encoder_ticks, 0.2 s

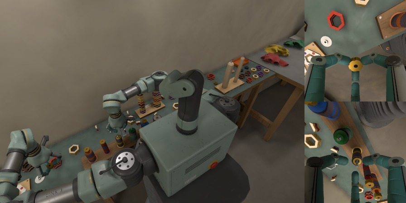R joints 85 -9 -87 92 -135 116 122, 383 152 143, 3 0 -100, -50 86 -2, 36, tips 0 -26 133, 22 13 133, -23 13 133. L joints 93 85 -95 103 -124 106 -104, 380 529 144, 1 0 -100, 3 -100 0, 24, tips 0 21 131, 17 -9 132, -17 -9 131. Torso joints 367. Base. Camera -233 250 924, 64 -32 -69, -51 -86 -7
3019,1946,1061,3098,513,3365,3437,36,0,-26,133,22,13,133,-23,13,133,3110,3017,966,3216,632,3260,859,24,0,21,131,17,-9,132,-17,-9,131,367,0,0,2048

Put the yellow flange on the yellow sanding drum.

3021,2057,1082,3238,513,3400,3447,30,0,-23,132,21,12,133,-21,12,132,3095,2981,989,3316,631,3274,1273,9,0,17,129,10,-5,128,-11,-6,127,368,0,0,2048
